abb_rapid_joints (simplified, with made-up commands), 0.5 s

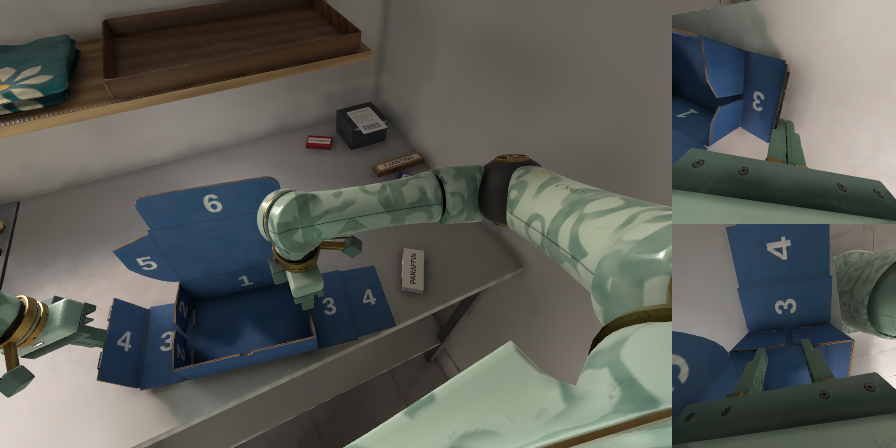R joints 62 32 -81 107 90 -107 26, 408 -112 83, 4 0 -100, -99 15 -4, 48. L joints 42 36 -42 84 99 -100 44, 487 218 60, -4 -37 -93, 24 90 -37, 0. Torso joints 332. Base. Camera 134 -35 622, 55 -29 -78, -47 -88 0
T_ROB_R: MoveAbsJ [61.7,31.9,-81.2,107.4,90.5,-106.8,26.0], v10, fine, tool0;
T_ROB_R: g_MoveTo 47.7;
T_ROB_L: MoveAbsJ [41.7,36.4,-42.0,83.7,99.1,-99.9,43.5], v10, fine, tool0;
T_ROB_L: g_MoveTo 0.0;
Set_torso [331.8];
Set_base [0.0,0.0,0.0];

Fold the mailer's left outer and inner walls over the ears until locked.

T_ROB_R: MoveAbsJ [60.6,31.7,-81.2,106.1,89.1,-105.5,24.6], v20, fine, tool0;
T_ROB_R: g_MoveTo 49.3;
T_ROB_L: MoveAbsJ [40.7,34.3,-42.2,81.9,98.6,-97.9,42.0], v50, fine, tool0;
T_ROB_L: g_MoveTo 5.0;
